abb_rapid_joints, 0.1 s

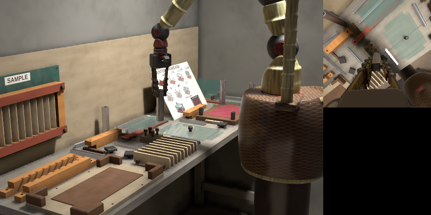R joints -3 15 31 95 1 39 45, 578 32 1094, 1 1 -100, -68 -73 -1, 30. Torso joints 394. Base. Camera -315 1939 1556, 41 -88 -25, -91 -42 -1
MoveAbsJ [-2.9,14.9,31.0,94.6,0.8,38.9,45.3], vmax, fine, tool0;
g_MoveTo 30.1;
Set_torso [393.7];
Set_base [0.0,0.0,0.0];

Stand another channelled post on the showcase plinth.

MoveAbsJ [2.8,13.5,30.7,95.4,-0.2,40.1,32.9], vmax, fine, tool0;
g_MoveTo 0.3;
